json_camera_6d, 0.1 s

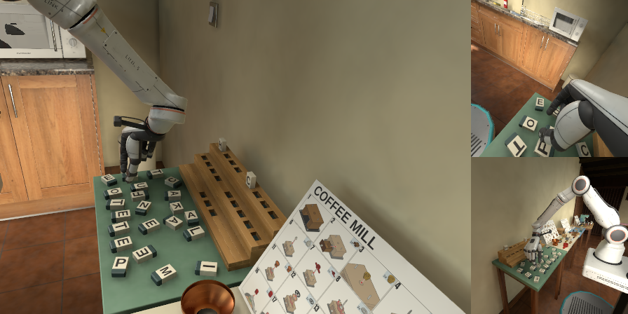R -326 45 1053, -31 89 35, -47 -46 75, 20, tips 21 38 176, 22 96 178, 9 61 105, -14 57 94, -31 55 84. Base. Camera 620, 8 -89 -46
{"arm": {"position": [-0.326, 0.045, 1.053], "rotation": [-0.827, -0.064, -0.558, -0.472, -0.461, 0.752], "gripper": 0.020, "thumb": [0.021, 0.038, 0.176], "index": [0.022, 0.096, 0.178], "middle": [0.009, 0.061, 0.105], "ring": [-0.014, 0.057, 0.094], "little": [-0.031, 0.055, 0.084]}, "base": [0.000, 0.000, 0.000]}

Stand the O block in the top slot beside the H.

{"arm": {"position": [-0.337, 0.056, 1.050], "rotation": [-0.751, -0.225, -0.621, -0.483, -0.454, 0.748], "gripper": 0.019, "thumb": [0.021, 0.038, 0.176], "index": [0.022, 0.095, 0.178], "middle": [0.009, 0.062, 0.105], "ring": [-0.014, 0.058, 0.093], "little": [-0.030, 0.055, 0.084]}, "base": [0.000, 0.000, 0.000]}
